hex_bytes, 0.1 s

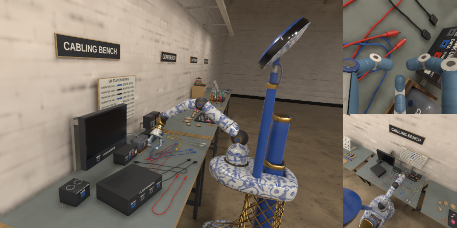R -114 629 1437, -30 84 -45, -95 -27 13, 24, tips 0 -20 133, 18 10 132, -17 10 132. Base. Camera 702, 1 24 97, 100 -6 0

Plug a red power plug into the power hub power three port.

7EF7F8853800800800D4D800800800800800800800800800800800800
